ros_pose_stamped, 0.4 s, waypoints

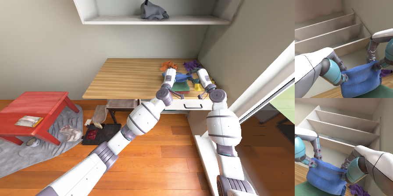R 860 -313 942, 81 36 -46, 50 0 87, 2, tips 22 41 154, 30 63 155, 6 63 155. L 860 -187 944, 83 -31 -47, -50 -1 -87, 3, tips 21 -41 154, 31 -63 155, 7 -65 155. Base. Head 0 46. Camera 229 0 1351, 69 0 -72, 0 -100 0
right_pose: {position: {x: 0.8605, y: -0.3128, z: 0.9416}, orientation: {x: 0.534, y: 0.668, z: 0.461, w: 0.236}}
right_gripper: {position: 0.0021}
right_thumb: {thumb_x: 0.0215, thumb_y: 0.0408, thumb_z: 0.1539}
right_index: {index_x: 0.0305, index_y: 0.0633, index_z: 0.1551}
right_middle: {middle_x: 0.0063, middle_y: 0.0633, middle_z: 0.1549}
left_pose: {position: {x: 0.8600, y: -0.1866, z: 0.9442}, orientation: {x: -0.553, y: 0.655, z: -0.449, w: 0.252}}
left_gripper: {position: 0.0026}
left_thumb: {thumb_x: 0.0210, thumb_y: -0.0408, thumb_z: 0.1542}
left_index: {index_x: 0.0309, index_y: -0.0626, index_z: 0.1549}
left_middle: {middle_x: 0.0065, middle_y: -0.0649, middle_z: 0.1549}
base: {forward: 0.0000, left: 0.0000, turn_left: 0.000}
head: {pan: 0.000, tilt: 0.804}

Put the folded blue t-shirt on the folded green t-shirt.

right_pose: {position: {x: 0.8454, y: -0.3136, z: 0.9090}, orientation: {x: 0.519, y: 0.660, z: 0.478, w: 0.259}}
right_gripper: {position: 0.0000}
right_thumb: {thumb_x: 0.0245, thumb_y: 0.0749, thumb_z: 0.1408}
right_index: {index_x: 0.0283, index_y: 0.0416, index_z: 0.1451}
right_middle: {middle_x: 0.0069, middle_y: 0.0523, middle_z: 0.1488}
left_pose: {position: {x: 0.8447, y: -0.1869, z: 0.9108}, orientation: {x: -0.539, y: 0.644, z: -0.467, w: 0.276}}
left_gripper: {position: 0.0000}
left_thumb: {thumb_x: 0.0247, thumb_y: -0.0759, thumb_z: 0.1407}
left_index: {index_x: 0.0287, index_y: -0.0415, index_z: 0.1457}
left_middle: {middle_x: 0.0066, middle_y: -0.0554, middle_z: 0.1497}
base: {forward: 0.0000, left: 0.0001, turn_left: 0.000}
head: {pan: 0.001, tilt: 0.804}
